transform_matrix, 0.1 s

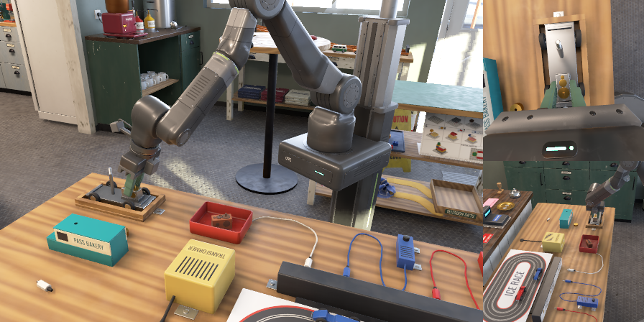R 684 -152 55, 18 -31 -93, -87 -50 -1, 23. Base. Camera 1031 675 547, -59 -68 -43, -76 65 2
matrix: 0.463 -0.867 0.182 0.684 -0.812 -0.498 -0.306 -0.152 0.356 -0.006 -0.935 0.055; gripper: 0.023
base: 0.000 0.000 0.000

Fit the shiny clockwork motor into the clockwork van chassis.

matrix: 0.464 -0.868 0.177 0.684 -0.813 -0.496 -0.303 -0.152 0.351 -0.003 -0.936 0.044; gripper: 0.010
